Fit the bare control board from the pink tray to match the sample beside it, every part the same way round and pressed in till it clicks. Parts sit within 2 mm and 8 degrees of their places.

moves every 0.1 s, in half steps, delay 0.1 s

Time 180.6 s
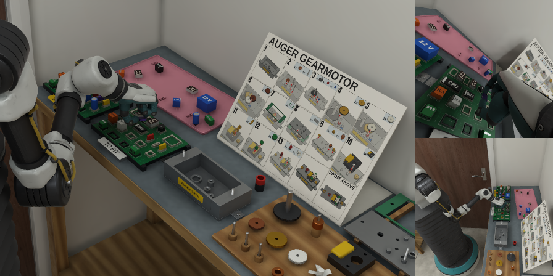C535 R474745610520598509576479561006t518531606i518561608m506545564r490542557l478541552e430721514

R439508525517494490500
R461512516511496495500
R483518506505498497500
R494518501
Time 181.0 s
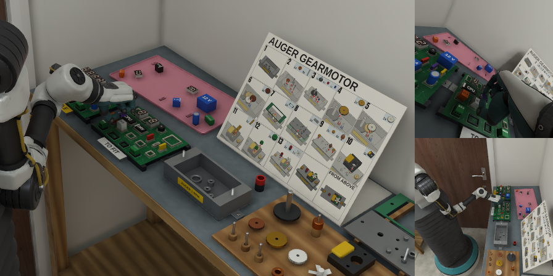C535 R465747614525595517573470561006t518531606i518561608m506545564r490542557l478541552e421722513

hold
hold
R497498499
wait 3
R498498501504502500500
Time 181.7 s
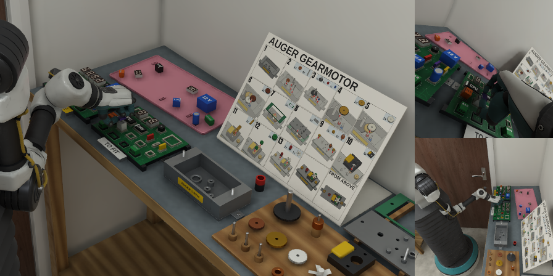C535 R465749614525595518573470561006t518531606i518561608m506545564r490542557l478541552e421722512

R499500503507502501500
R498502501
R500504500
R499506498
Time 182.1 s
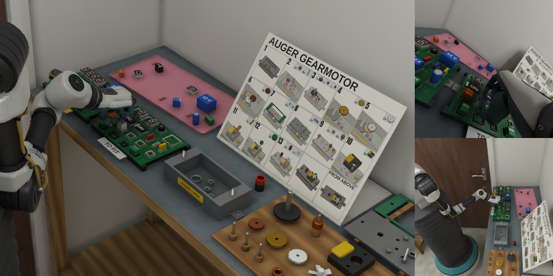C535 R465750614524595520574468559006t518531606i518561608m506545564r490542557l478541552e421722511

R497504499
R497502499
R497502499
hold
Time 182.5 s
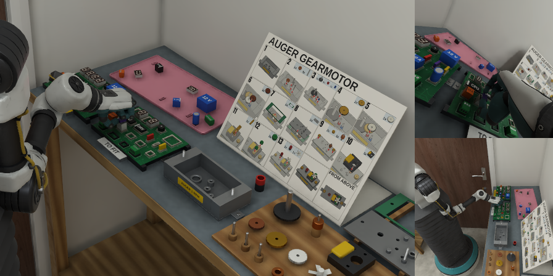C535 R465751614525595520574468559006t517532606i518561608m506545564r490542557l478541552e421722511

hold
Ri501497498
Ri500499500
Rt500497500i500502500
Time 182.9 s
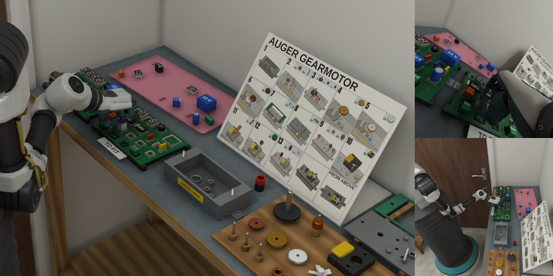C535 R465751614525595520574468559006t517532606i518561608m506545564r490542557l478541552e421722511

Rt500495501i500504500
R498498501t499490501i499509499m500499503r500500502l500500502
Rt500494501m500499506l501498503
Rt500497500m500499507r501497504l500499503
